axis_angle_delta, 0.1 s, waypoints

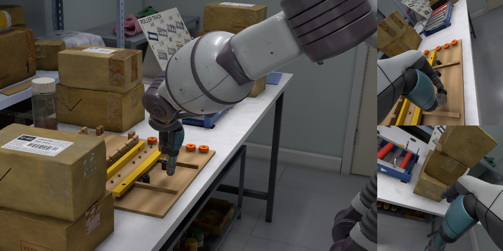R 304 -562 167, 0 0 -100, 94 -34 0, 119, tips 21 -14 152, 30 130 154, 6 130 155. L 530 341 63, 1 -3 -100, -39 92 -4, 3, tips 22 -41 153, 24 -73 154, 9 -55 84. Base. Camera 146 1513 617, 26 -90 -34, -96 -29 3

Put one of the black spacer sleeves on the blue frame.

right position: 0.0 0.0 0.1; rotation: -0.51 -0.34 0.79 0.3; thumb: 0.0 0.0 0.0; index: 0.0 0.0 0.0; middle: 0.0 0.0 0.0
left position: 0.4 -1.6 6.6; rotation: 0.00 -0.01 1.00 5.5; gripper: 0.1; thumb: 0.1 -0.7 -0.2; index: 0.1 0.7 -0.2; middle: 0.0 0.0 -0.4
base: 0.1 0.0 0.0
